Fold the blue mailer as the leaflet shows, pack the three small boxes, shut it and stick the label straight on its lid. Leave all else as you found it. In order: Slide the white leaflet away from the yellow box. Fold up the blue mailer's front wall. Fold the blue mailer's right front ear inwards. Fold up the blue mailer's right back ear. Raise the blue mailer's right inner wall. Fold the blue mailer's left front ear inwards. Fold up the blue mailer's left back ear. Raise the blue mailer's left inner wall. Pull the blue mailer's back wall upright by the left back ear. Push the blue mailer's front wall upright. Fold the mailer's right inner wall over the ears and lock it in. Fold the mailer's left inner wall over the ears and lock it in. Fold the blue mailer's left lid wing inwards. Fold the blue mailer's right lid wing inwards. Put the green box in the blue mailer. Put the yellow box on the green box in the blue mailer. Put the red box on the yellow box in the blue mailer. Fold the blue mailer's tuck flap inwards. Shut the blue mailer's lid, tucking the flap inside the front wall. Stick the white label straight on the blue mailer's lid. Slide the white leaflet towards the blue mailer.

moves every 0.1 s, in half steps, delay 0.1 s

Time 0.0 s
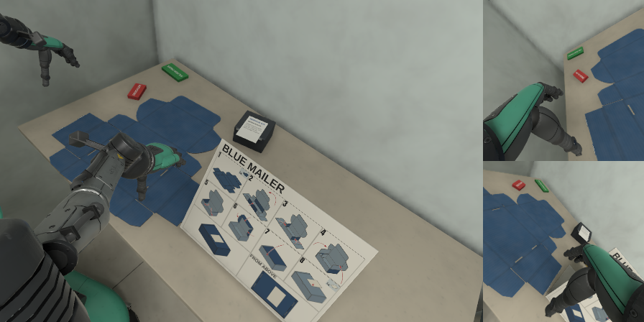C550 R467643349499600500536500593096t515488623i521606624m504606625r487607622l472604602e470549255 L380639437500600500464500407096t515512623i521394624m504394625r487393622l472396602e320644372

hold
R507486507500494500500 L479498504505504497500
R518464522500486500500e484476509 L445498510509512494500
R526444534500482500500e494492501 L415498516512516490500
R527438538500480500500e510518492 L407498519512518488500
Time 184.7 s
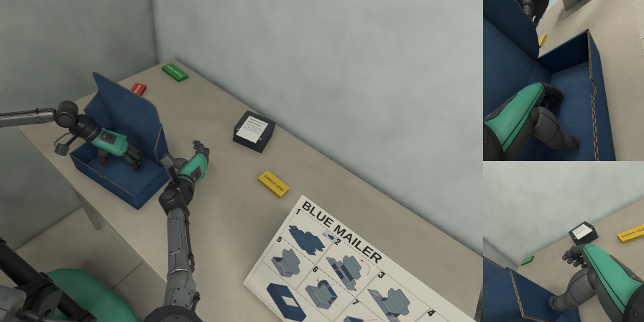C550 R475656385446535577582500557078t513501624i521594625m504594625r487595622l473593608e491608258 L428688390502600505400502505081t515501624i521405625m504406625r488405622l472406607e324635365

R466502559500476502500t502495499 Lt498488501
R474504562498482500500t503497499
R485504566498488500500 Lm499490502
R495504568500492500500t503500500
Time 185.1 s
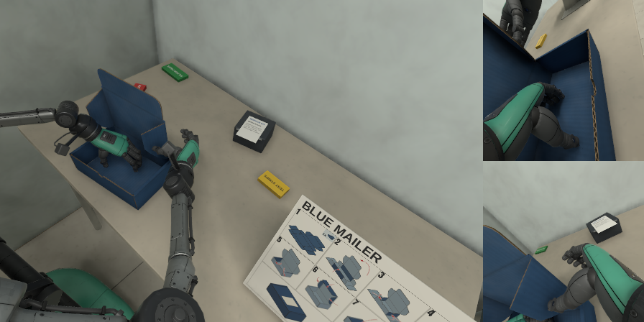C550 R467655394434535566571500571084t514496624i521594625m504594625r487595622l473594608e489614266 L428688390502600505400502505081t515501625i521405625m504406625r488405622l472406607e324635365

R507506569t502502501
R516508564t502503501
R516506546t501504501
Rt502506501
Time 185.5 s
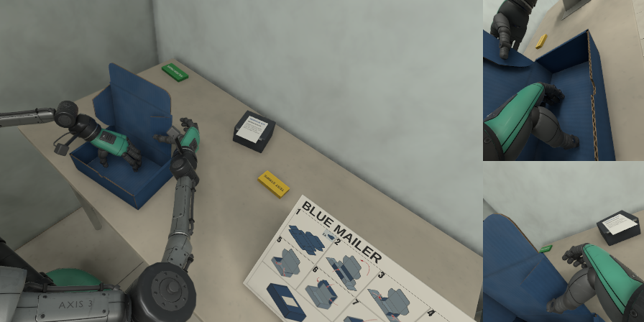C550 R467655407431535563567500574086t515494624i521594625m504594625r487595622l472594608e483619278 L428688390502600505400502505080t515501625i521405625m504405626r488405622l472406607e324635365

R506506509t502507501
Rt502508501
Rt501508501
Lt498489500
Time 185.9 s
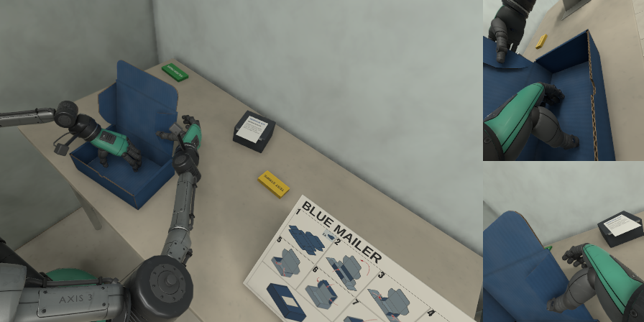C550 R467655408431535564568500574083t516496624i521594625m504594625r487595622l472594607e483619278 L428688390502600505400502505080t515501625i521405625m504405626r488405622l472406607e324635365

Rt501507501 Lm500491501
Rt501507501
Rt501507501
R502504492500498502500t501507501
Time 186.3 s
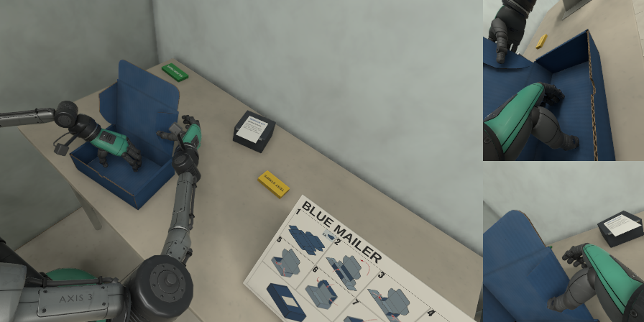C550 R467655408431535564568500574081t515498624i521594625m504594625r487595622l472594607e483619278 L428688391502600505400502505081t515501624i521405625m504405625r488405622l472406607e324635365

R492504466500492500500t501507501
R489504441498486500500t501506501 Lm499492501
R493500429496482497500 Lt497489501
R506494426495480495500t499502500e520480437
